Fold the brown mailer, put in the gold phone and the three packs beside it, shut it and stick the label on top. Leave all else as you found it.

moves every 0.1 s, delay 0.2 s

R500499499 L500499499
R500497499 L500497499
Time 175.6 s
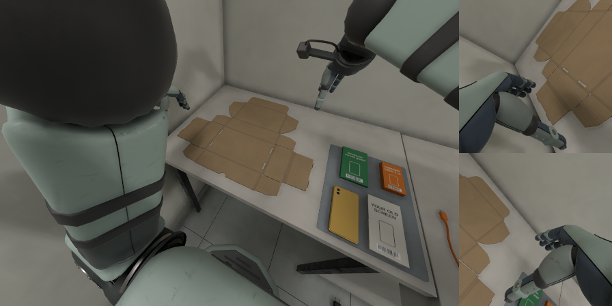C551 R561554343500600500547500588081t513490603i518589604m503590605r489590602e555510251 L461570344500600499452499412081t513510603i518411604m503411605r489410602e482503273 E528551

R500493498e501494501 L500493499e500494501
R501486498e501486500 L500486498e501486501
R501479498e501480501 L500479498e501480501
R500475498e499479502 L501474499e500478500
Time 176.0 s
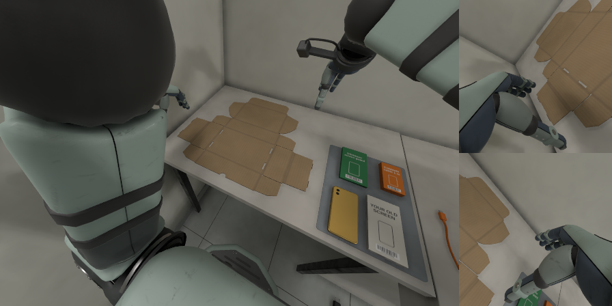C551 R561554343500600499547500588081t513490603i518589604m503590605r489590602e554511251 L461570344500600499452499412081t513510603i518411604m503411605r489410602e481504273 E528551

R500472499e498479502 L501472499e499477499
R500474499e498479501 L500475499e500478500
R500478499e500480501 L500478499e500479501
R500480499e500480501 L500479499e500479501
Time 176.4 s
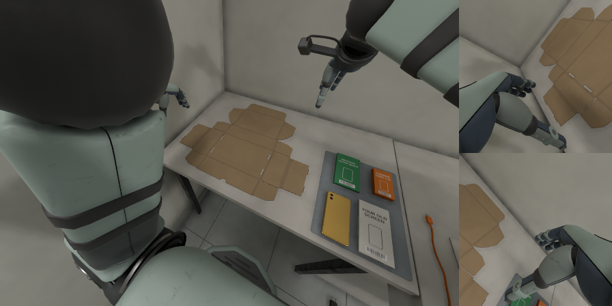C551 R561553343500600500547500588081t513490603i518589604m503590605r489590602e554512251 L461569344500600499452499412081t513510603i518411604m503411605r489410602e481504273 E528551

R501479499e500479501 L500478499e500479501
R501477498e500479501 L500477498e501479501
R500478498e501480501 L500478498e501479501
R500479498e501480501 L501478498e501479501
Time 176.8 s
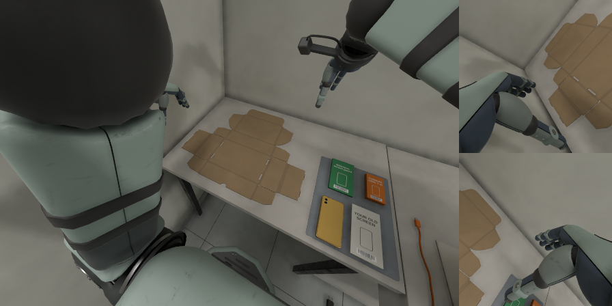C551 R561553343500600499547500588081t513490603i518589604m503590605r489590602e554512251 L460569344500600499452499412081t513510603i518411604m503411605r489410602e481504273 E528551

R500480499e501480501 L501479499e500479501
R500479499e500480501 L500479499e500479501
R500479498e501479501 L500479499e500479502
R500483498e503479501 L500483498e502480503
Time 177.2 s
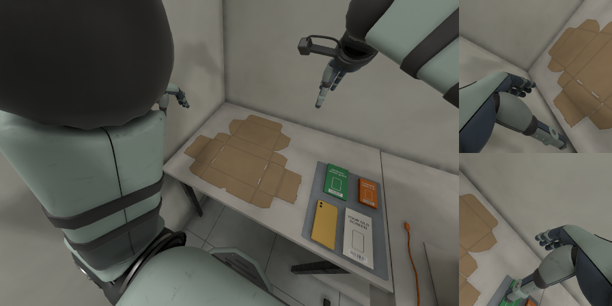C551 R561553343500600499547500588081t513490603i518589604m503590605r489590602e554512251 L461569344500600499452499412081t513510603i518411604m503411605r489410602e481504272 E528551

R501490498e503486501 L500490498e502486503
R501496499
L501499499
hold
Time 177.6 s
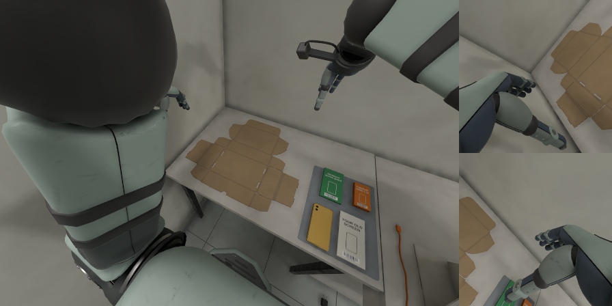C551 R561555343500600499547500588081t513490603i518589604m503590605r489590602e555511251 L460571344500600499452499412081t513510603i518411604m503411605r489410602e482504273 E528551

hold
hold
R515512489503499504500 L518509499500505500500
R529526479506498508500 L536520501500509500500e508503500
R539534472507497510500 L549527501501512500500e505501497
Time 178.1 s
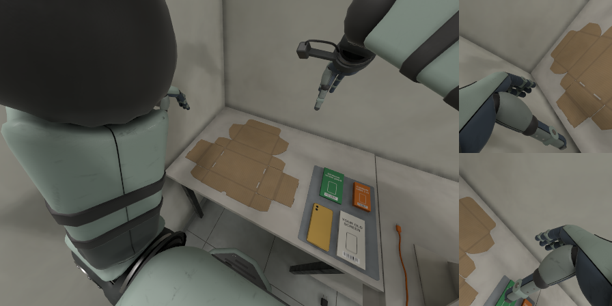C551 R561554343500600499547500588081t513490603i518589604m503590605r489590602e554510251 L461570344500600499452499412081t513510603i518411604m503411605r489410602e482503273 E528551

R540536471508496511500 L552527500501513500500e501500498
R538537471508496511500 L550529501501513500500e500500504
R537538471508496511500 L549529502501513500500e506504510
R537537472508496511500 L549530502500513500500e511508515
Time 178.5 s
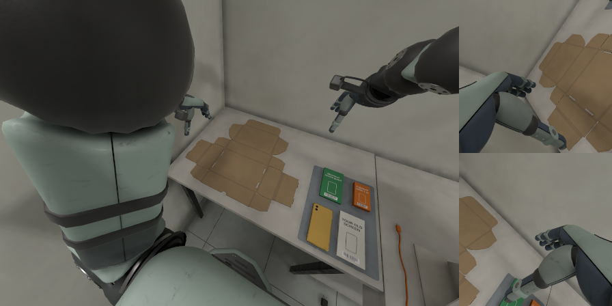C551 R574567334487599509544498590081t513490603i518589604m503590605r489590602e580511238 L478581345500600499439499421081t513510603i518411604m503411605r489410602e483504273 E528551

R539539471507496511500 L550531501500513500500e504507518
R539538471507497511500 L551530501501513500500e494503521
R538537471508497511500 L550529501501513500500e494505525
R536536473508496511500 L549529501500513499500e499511530
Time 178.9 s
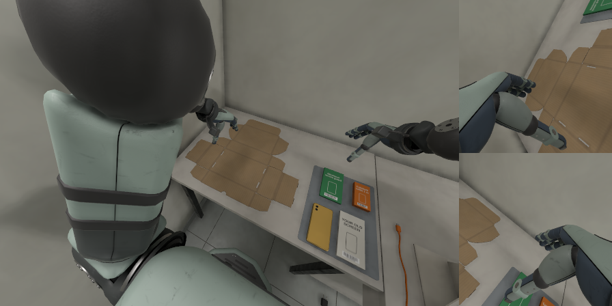C551 R590584322471594519539494592081t513490603i518589604m503590605r489590602e604524222 L499594346499600499425499434081t513510603i518411604m503411605r489410602e486507278 E528551

R533534475507496510500 L549529502500513499500e505516531
R526527481505498507500 L547528502501513500500e511520528
R518518486503499505500 L543526501501512500500e510520527
R508508493502499503500 L532519501501509499500e508517521
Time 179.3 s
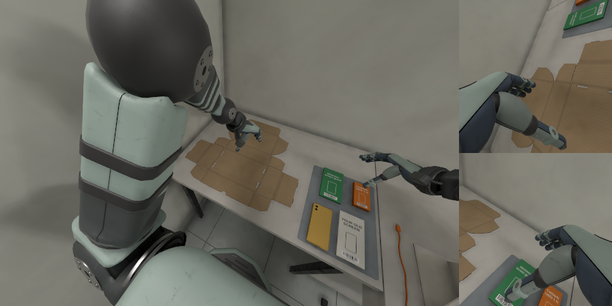C551 R605599312455585527535489593081t513490603i518589604m503590605r489590602e617543206 L521607347499600499413499450081t513510603i518411604m503411605r489410602e485510290 E528551

R501501497 L521512501500506499500
L510506500
hold
hold
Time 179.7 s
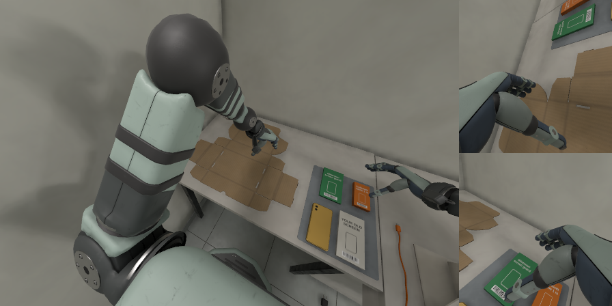C551 R610604308451582529535488593081t513490603i518589604m503590605r489590602e619549202 L536616347499600500407499462081t513510603i518411604m503411605r489410602e489517298 E528551

hold
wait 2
R498499500
R498498500 L497499499
hold
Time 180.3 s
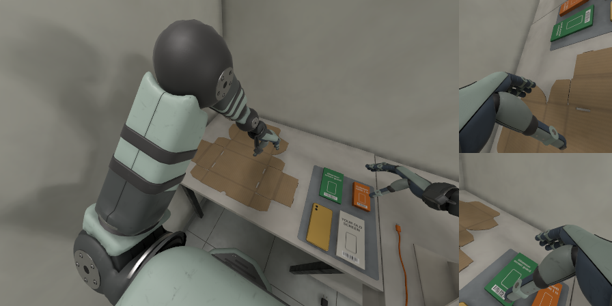C551 R610604308451582529535488593081t513490603i518589604m503590605r489590602e619549202 L537616347500600500407500463081t513510603i518411604m503411605r489410602e489518298 E528551

R498498499 L498499500
hold
hold
B497503499
B489510495
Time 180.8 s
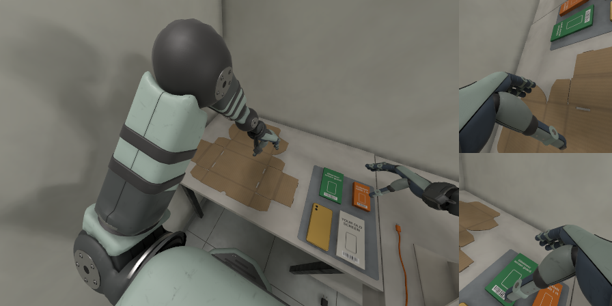C551 R610604308451582529535488593081t513490603i518589604m503590605r489590602e619549202 L536616347500600500407500463081t513510603i518411604m503411605r489410602e489518298 E528551

B479521489
B469531483
R494496498 B462538480
B458542479
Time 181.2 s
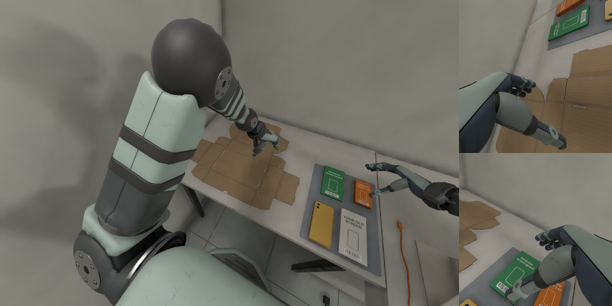C551 R608604308450582529535488593081t513490603i518589604m503590605r489590602e617549201 L535616347499600500407499463081t513510603i518411604m503411605r489410602e487518297 E528551

B460541480
B464536481
B472527485
B482518490
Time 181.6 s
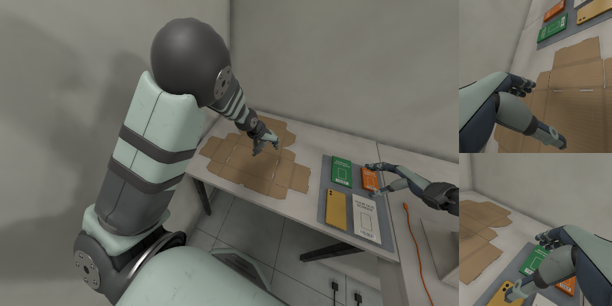C551 R610603308451582529535488593081t513490603i518589604m503590605r489590602e620549202 L536616347500600500407500463081t513510603i518411604m503411605r489410602e490518299 E528551

hold
hold
hold
hold
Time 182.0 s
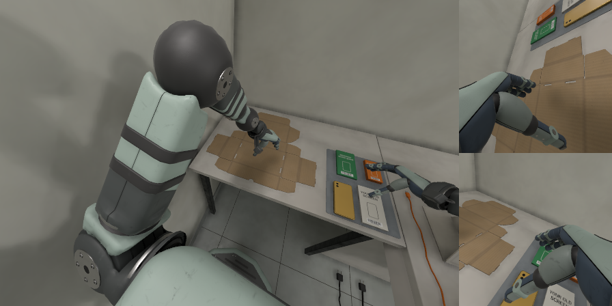C551 R610603309451582529535488593081t513490603i518589604m503590605r489590602e621549203 L537616348500600500407500463081t513510603i518411604m503411605r489410602e491518299 E528551

hold
hold
hold
hold
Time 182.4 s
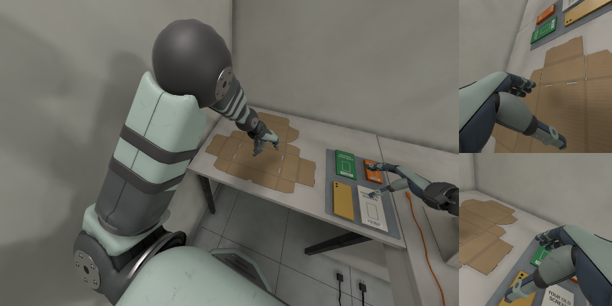C551 R609604308451582529535488593081t513490603i518589604m503590605r489590602e619549202 L536616347499600500407499463081t513510603i518411604m503411605r489410602e489518298 E528551

hold
hold
hold
Lt500501500i500498500
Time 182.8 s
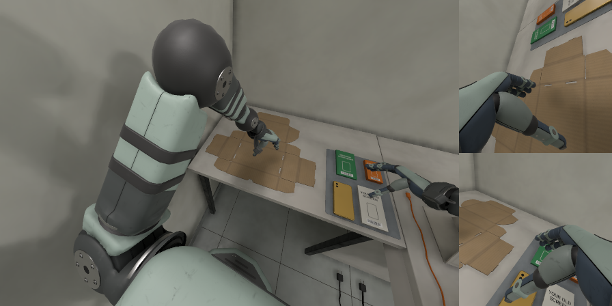C551 R610604308451582529535488593081t513490603i518589604m503590605r489590602e619549202 L536616347499600500407499463081t513510603i518411604m503411605r489410602e489518298 E528551

Lt500507497i500492496m500495498r500498499
Lt500513493i500486492m500490494r500492496
Lt499517489i500481487m500483488r500488493
Lt500515488i500485489m500487490r500483488
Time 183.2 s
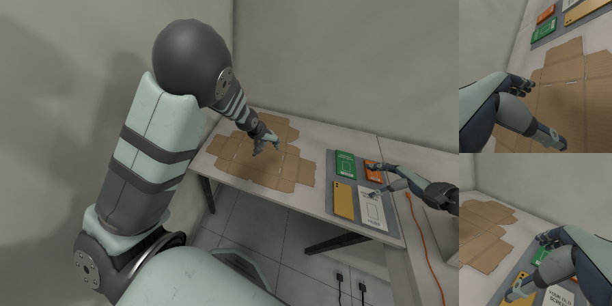C551 R610604308451582529535488593081t513490603i518589604m503590605r489590602e619549202 L536616347500600500407500463081t513514602i518408603m503408604r489409602e489518298 E528551

Lt500508493i500491492m500491493r500487490
Li500496495m500494495r500492493
Lt500501498m500496497r500496497
Li500499499
